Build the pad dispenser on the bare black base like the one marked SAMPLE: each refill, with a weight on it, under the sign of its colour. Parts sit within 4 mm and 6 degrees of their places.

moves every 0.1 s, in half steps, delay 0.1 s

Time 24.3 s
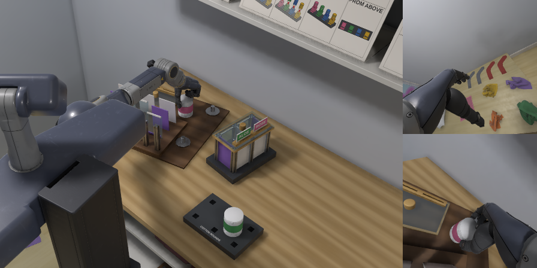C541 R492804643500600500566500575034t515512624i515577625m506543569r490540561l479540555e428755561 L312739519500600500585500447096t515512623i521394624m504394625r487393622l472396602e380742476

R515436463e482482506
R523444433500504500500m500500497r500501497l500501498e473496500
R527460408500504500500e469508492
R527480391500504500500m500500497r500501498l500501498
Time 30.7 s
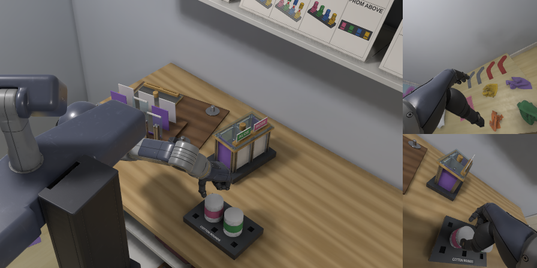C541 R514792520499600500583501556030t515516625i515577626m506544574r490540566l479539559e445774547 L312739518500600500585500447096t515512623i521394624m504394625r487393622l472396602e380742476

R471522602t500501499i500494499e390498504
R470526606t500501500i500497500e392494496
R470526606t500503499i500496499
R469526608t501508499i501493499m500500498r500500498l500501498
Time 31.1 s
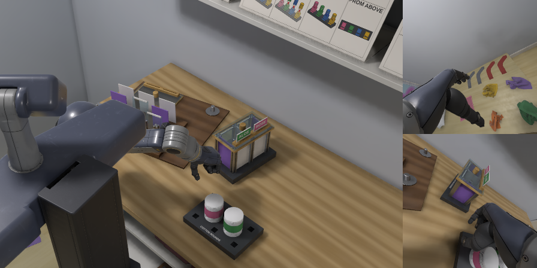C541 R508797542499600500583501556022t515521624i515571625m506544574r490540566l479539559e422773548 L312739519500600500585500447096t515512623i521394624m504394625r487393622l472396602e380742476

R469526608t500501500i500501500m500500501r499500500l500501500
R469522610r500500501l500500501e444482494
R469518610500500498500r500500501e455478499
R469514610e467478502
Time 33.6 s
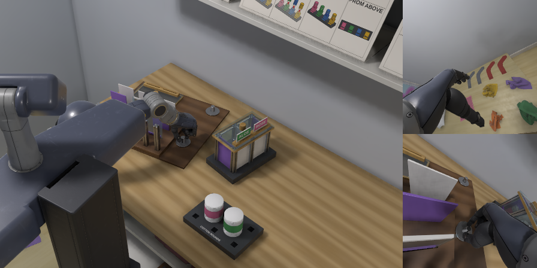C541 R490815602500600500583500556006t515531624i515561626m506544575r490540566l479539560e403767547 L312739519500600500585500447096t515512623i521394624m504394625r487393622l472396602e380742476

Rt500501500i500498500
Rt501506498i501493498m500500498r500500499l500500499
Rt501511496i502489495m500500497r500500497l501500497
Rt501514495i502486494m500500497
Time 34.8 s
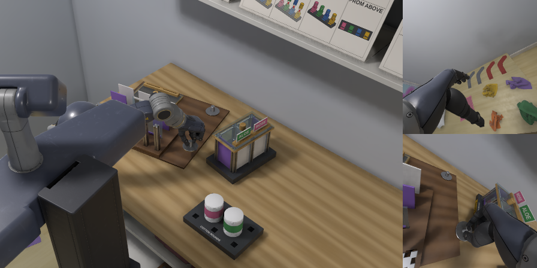C541 R498802581500600500586500552003t515533624i516559625m507544567r490540559l479540553e403766548 L312739519500600500585500447096t515512623i521394624m504394625r487393622l472396602e380742476

R539466392500510500500e534504513
R539468392500508500500m500501497r499501499l500501499e546504515
R539470392500508500500e557502518
R541472391500510500500e567500519
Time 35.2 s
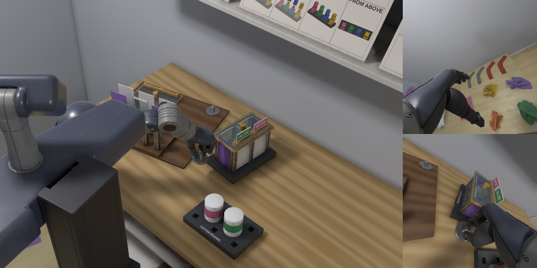C541 R507795558500600500589500546004t515533624i516559625m507545563r490541557l478541551e411766551 L312739519500600500585500447096t515512623i521394624m504394625r487393622l472396602e380742476

R541472393500510500500r500502499e578498517
R541474393500508500500e589498514
R541476391500508502500e600496510
R541478391500510500500e607494500
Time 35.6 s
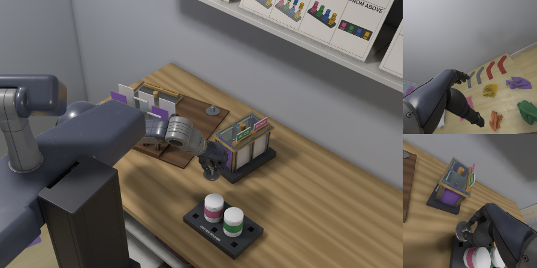C541 R514790538500600500591500541004t515533624i516559625m507545562r490543556l478542551e428766554 L312739519500600500585500447096t515512623i521394624m504394625r487393622l472396602e380742476

R541482391500508500500e610494488
R541486393500508500500e611492478
R539492402500506500500e600492471
R534498414500506500500e582494469
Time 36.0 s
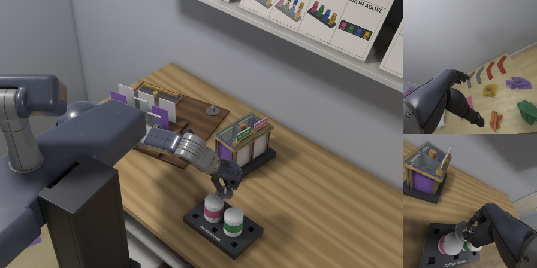C541 R525786513500600500594500535004t515533624i516559625m507545562r490543556l478542551e453765552 L312739519500600500585500447096t515512623i521394624m504394625r487393622l472396602e380742476

R526502434e559496471
R518508453e536500478
R511514474
R503516488500502500500
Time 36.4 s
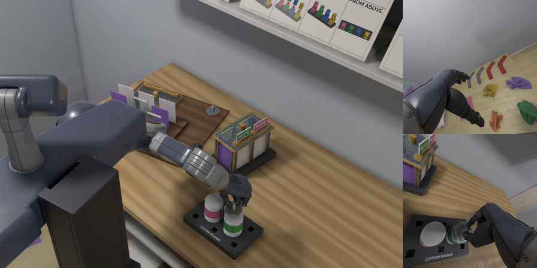C541 R530788500500600500595500533004t515533624i516559625m507545562r490543556l478542551e467764546 L312739518500600500585500447096t515512623i521394624m504394625r487393622l472396602e380741476

hold
R500502498
hold
hold
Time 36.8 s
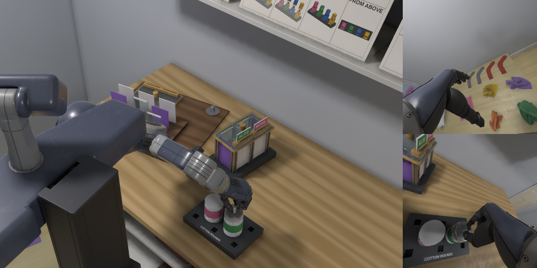C541 R530790500500600500595500532004t515533624i516559625m507545562r490543556l478542551e467765545 L312739519500600500585500447096t515512623i521394624m504394625r487393622l472396602e380742476

hold
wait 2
R499504498499500496500
R498508500496500493500
R498508500496500493500
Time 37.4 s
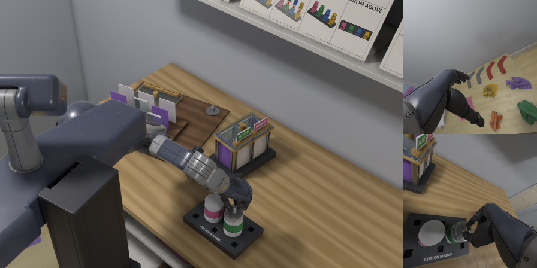C541 R530790500501600500595499532004t515533624i516559625m507545562r490543556l478542551e466765546 L312739519500600500585500447096t515512623i521394624m504394625r487393622l472396602e380742476

R500506500
R500502498499500498500
hold
hold
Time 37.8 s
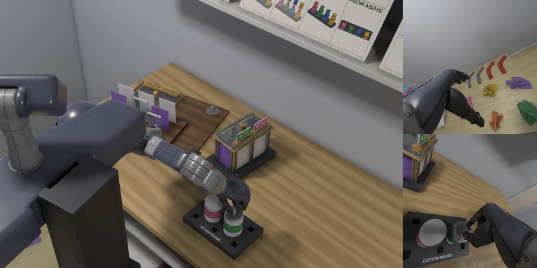C541 R530792500505600497595496532004t515533624i516559625m507545562r490543556l478542551e462767546 L312739519500600500585500447096t515512623i521394624m504394625r487393622l472396602e380742476

hold
R500502498t501507498i501493498
Rt501500500i500499500
Rt500498500i500501500
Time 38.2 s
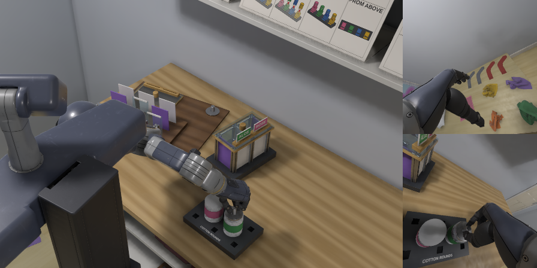C541 R530792500505600497595496532004t515533624i516559626m507545562r490543556l478542551e462768546 L312739519500600500585500447096t515512623i521394624m504394625r487393622l472396602e380742476

Rt500497500i500503500
R499484496t500497500i500504500
R498466500t500493500i499509500m500500502r500499502l500499501
R496456517502498500500t500493500i499509500m500497504r500497503l501497503
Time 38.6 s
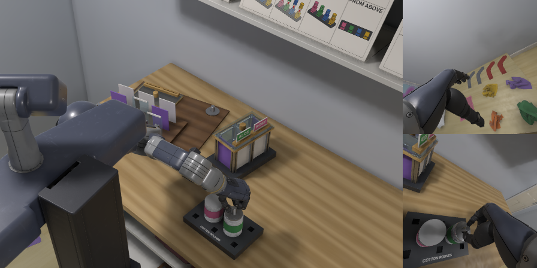C541 R530790500505600497595496532010t515529624i516563626m507545562r490543556l478542551e462767546 L312739519500600500585500447096t515512623i521394624m504394625r487393622l472396602e380742476

R490454541502494500500t500494500m500499505r500499505l501498505
R483456570500492498500m500499507r500499503e458482535
R475462593500488498500m499500506r500501505l500500502e435484539
R472472606502486499500m499500506r500499505l500500502e422492534
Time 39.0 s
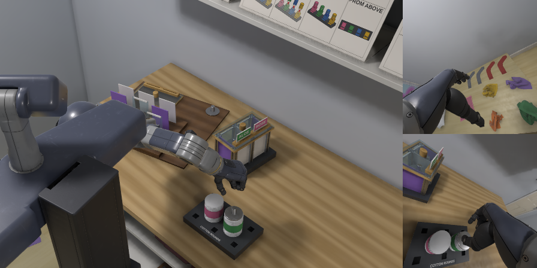C541 R527780512506600498593495537019t515523624i515571626m507543569r490541561l479539556e459764550 L312739518500600500585500447096t515512623i521394624m504394625r487393622l472396602e380742476

R473480611502484499500m500500502e418498525
R474488613502482499500m500500502l500500502e418502517
R476494614505482497500r500500501e421502509
R478502614504480499500l501500502e427504505
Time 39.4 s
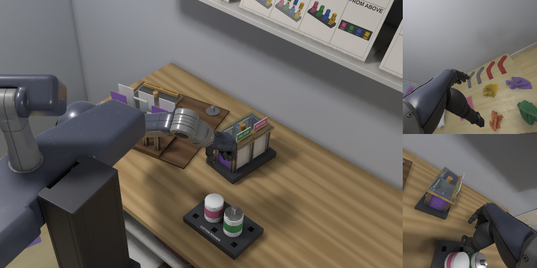C541 R520777537507600500588493548020t515522624i515571626m506543573r490540565l478539558e442763556 L312739519500600500585500447096t515512623i521394624m504394625r487393622l472396602e380742476

R480508615502478499500e436504499
R484514615503478497500
R486518614505480497500l500500501
R489524613505480497500
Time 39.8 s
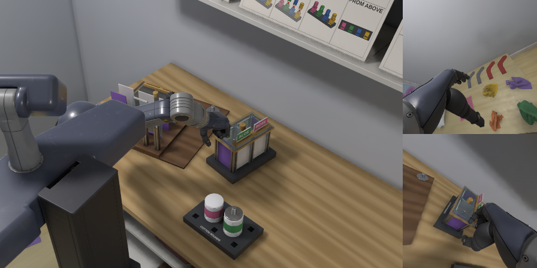C541 R516779563509600503579491561020t515522624i515571626m506543573r490540566l479539559e428764556 L312739519500600500585500447096t515512623i521394624m504394625r487393622l472396602e380742476

R493528614505478497500
R495532612504478499500e490498500
R497534611504480499500e499494504
R502536610505480497500e509496504
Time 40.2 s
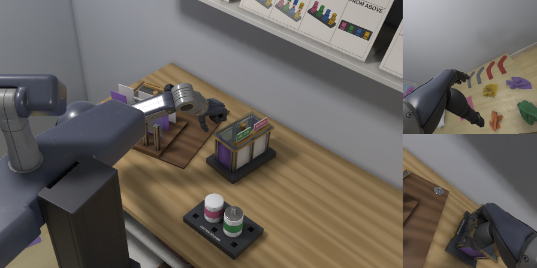C541 R514786588509599507568489572020t515522624i515571626m506543573r490540566l479539560e423765555 L312739519500600500585500447096t515512623i521394624m504394625r487393622l472396602e380742476

R506538611505480497500e519496505
R508540609505482497500e529492507
R510540608504482499500e537488509
R510540608504484499500e547482512
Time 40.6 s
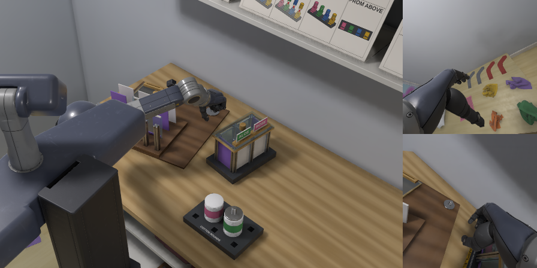C541 R515795613509599511557486581020t515522624i515571626m506543573r490540566l479539560e427763556 L312739519500600500585500447096t515512623i521394624m504394625r487393622l472396602e380742476

R513540604506486499500e555478511
R513538596505486497500
R514532584505488497500
R511526564504492499500
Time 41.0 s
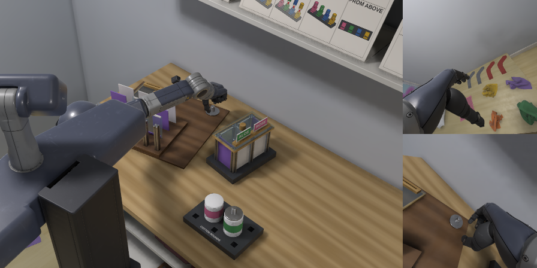C541 R516804636508599513547485587020t515522624i515571626m506543573r490540566l479539560e439758559 L312739519500600500585500447096t515512623i521394624m504394625r487393622l472396602e380742476

R509522546
R508516527502498499500
R505512512
R503504503
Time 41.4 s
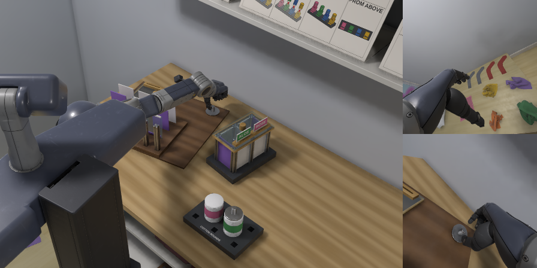C541 R517809645507599515544483588020t515522624i515571626m506543573r490540566l479539560e450754559 L312739519500600500585500447096t515512623i521394624m504394625r487393622l472396602e380742476

hold
hold
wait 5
R501506496t500505500i500493499
R499514496
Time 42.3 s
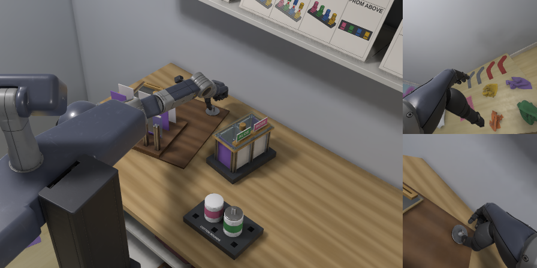C541 R518810646508599515544483588020t515522624i515571626m506543573r490540566l479539560e451754559 L312739519500600500585500447096t515512623i521394624m504394625r487393622l472396602e380742476

R499518496i500494500
R500518498t500504500i500496500
R501512496i501496500
R501504496t500504500i501494500
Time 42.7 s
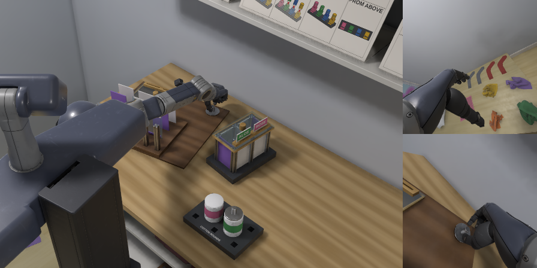C541 R518814646508599515544483588011t515527624i515565626m506543573r490540566l479539560e453755558 L312739519500600500585500447096t515512623i521394624m504394625r487393622l472396602e380742476

R499500496t500504500
Rt500504500i500495500
Rt500502500i500498500
Rt500504499i500494498l500500499
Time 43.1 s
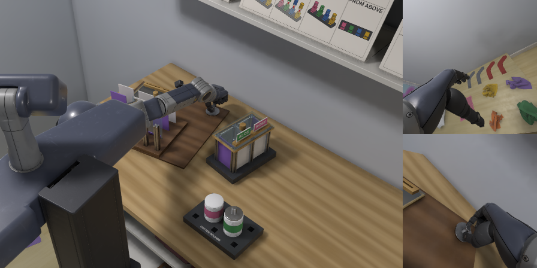C541 R518815646508599515544483588005t515531624i516560626m506543574r490540566l479539560e453755558 L312739519500600500585500447096t515512623i521394624m504394625r487393622l472396602e380742476

Rt501510497i502489496m500500497r500500497l500500497
Rt501514495i502485494l501500497
R499494496i502487495m500500497r500500497
R498482491t501514496i502486495m500500497r500500497l501501497
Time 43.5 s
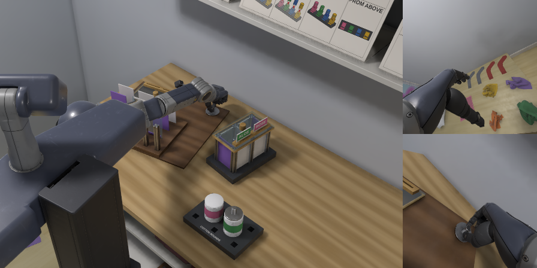C541 R518815646508599515544483588003t515532624i516558625m506543572r490540564l479539557e453755558 L312739519500600500585500447096t515512623i521394624m504394625r487393622l472396602e380742476

R496468484500502500500m500500497
R488458464500508500500m500500497r500500497
R478456441500512500500m500500497r500500497l500500498e417522504
R471456419500518500500e404530495
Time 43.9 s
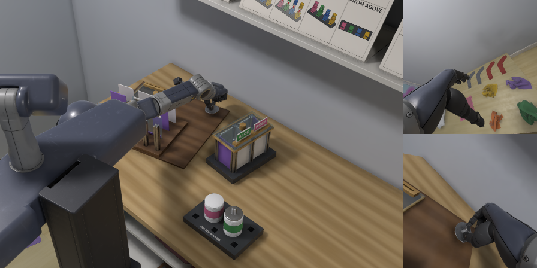C541 R517809643508599515546483587004t515532624i516557625m506544568r490540561l479540555e446757559 L312739519500600500585500447096t515512623i521394624m504394625r487393622l472396602e380742476

R470460404500522500500m500500497r500501497l500501498e407534485
R471466394500526500500e413534476
R474470389500530502500e420528472
R476472387498532501500m500501498r499501499l500501499
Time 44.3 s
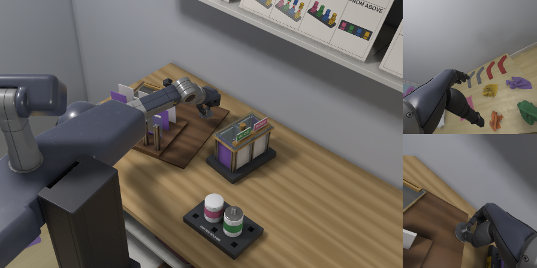C541 R510801624511598515559482578004t515532624i516557625m506544565r490541557l479541552e425764555 L312739519500600500585500447096t515512623i521394624m504394625r487393622l472396602e380742476

R479474386498534501500
R481478384498536500500
R486478383498538500500r500501499e446512470
R490480382500538502500e452504476
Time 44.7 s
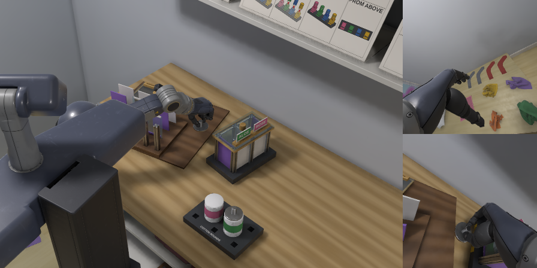C541 R506796602513598512575482564004t515532624i516557625m506545563r490542557l478542551e411770548 L312739519500600500585500447096t515512623i521394624m504394625r487393622l472396602e380742476

R494482381500538502500e463502476
R499482380498538501500e470502480
R503482381498538501500e477500486
R506484382498538501500e485500492
